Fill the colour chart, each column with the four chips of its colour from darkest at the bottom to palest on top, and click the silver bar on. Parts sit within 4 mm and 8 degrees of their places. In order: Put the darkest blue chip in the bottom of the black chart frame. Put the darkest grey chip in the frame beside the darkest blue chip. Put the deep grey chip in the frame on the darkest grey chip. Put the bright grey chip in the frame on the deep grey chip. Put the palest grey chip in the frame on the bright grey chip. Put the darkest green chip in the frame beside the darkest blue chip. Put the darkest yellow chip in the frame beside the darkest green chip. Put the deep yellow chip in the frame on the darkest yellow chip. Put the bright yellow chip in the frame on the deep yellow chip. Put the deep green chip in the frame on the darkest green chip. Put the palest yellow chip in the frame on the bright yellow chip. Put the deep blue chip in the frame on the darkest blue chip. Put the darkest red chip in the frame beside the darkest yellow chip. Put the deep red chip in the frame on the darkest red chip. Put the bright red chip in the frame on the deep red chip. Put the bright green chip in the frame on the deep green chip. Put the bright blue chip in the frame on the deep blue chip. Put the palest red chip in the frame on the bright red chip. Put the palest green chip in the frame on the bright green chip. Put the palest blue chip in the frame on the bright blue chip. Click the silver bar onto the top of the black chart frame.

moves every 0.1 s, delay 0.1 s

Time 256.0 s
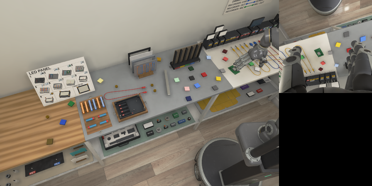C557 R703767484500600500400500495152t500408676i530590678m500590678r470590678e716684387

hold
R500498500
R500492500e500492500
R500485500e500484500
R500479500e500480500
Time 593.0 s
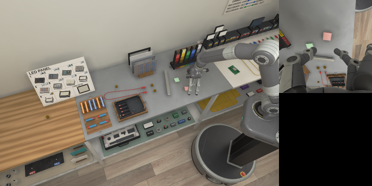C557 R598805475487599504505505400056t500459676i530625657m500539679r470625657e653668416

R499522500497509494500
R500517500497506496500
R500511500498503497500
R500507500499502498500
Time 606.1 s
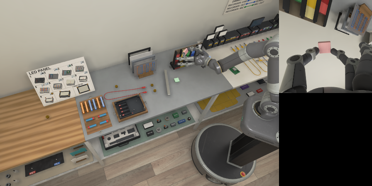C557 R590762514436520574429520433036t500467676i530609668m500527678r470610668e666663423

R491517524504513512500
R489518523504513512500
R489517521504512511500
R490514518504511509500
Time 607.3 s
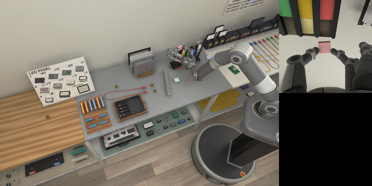C557 R584775534463495593407501463036t500467676i530609668m500527678r470610668e638689437

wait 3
R499503502501501501500
R498506504502501501500
R497508503
R499506501
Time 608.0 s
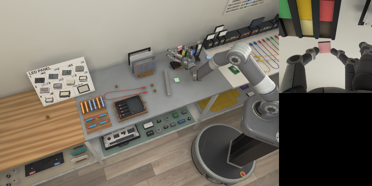C557 R583776535464494593407501464036t500467676i530609668m500527678r470610668e637692438

R500503500500500501500
R499501500499500503500
R500501501497499507500
R502501502495499511500
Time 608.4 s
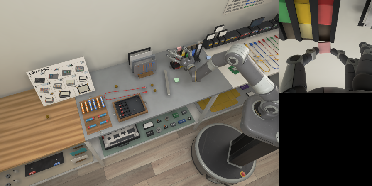C557 R582778535464493593407499464036t500467676i530609668m500527678r470610668e636693439

R502501502497500508500
R500501502499500503500
R499502502499500500500
R500503501498500499500
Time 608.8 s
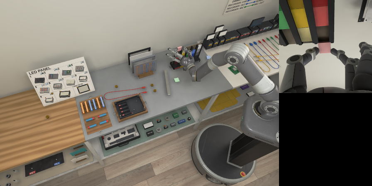C557 R583778536464494593408487464036t500467676i530609668m500527678r470610668e637694440

hold
hold
hold
hold
R500500500
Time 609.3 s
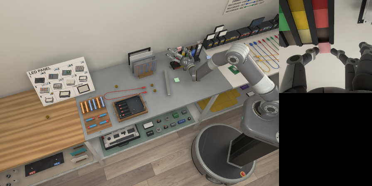C557 R583779536464496593408487464037t500467676i530609668m500527678r470610668e637693440

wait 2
R500501500
R500503500t500503499i500501500m500497500
Rt500501500i500501500m500499500
R500501500t500499500i500499500m500501500
Rt500497500i500499500m500502500
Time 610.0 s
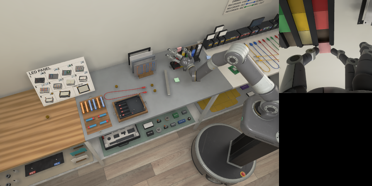C557 R583780536464496593408487464037t500467676i530611668m500528678r470610668e636694440

R500500499t500496500m500503500
R503497493499497499500t500495500m500504500
R506493486498494497500t500493500i500507495m500509500r500507495
R509489483498491495500t500495500i500510493r500511492
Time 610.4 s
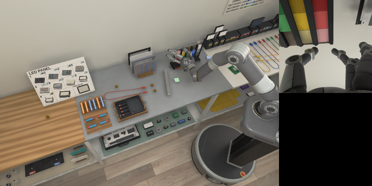C557 R584779534461497592409488461045t500463676i530610668m500531678r470610668e637693440

R508489483497488493500i500510493r500511492
R508490484496486491500i500507495r500508494
R509489483495485490500i500506495r500505496
R508489482495484490500
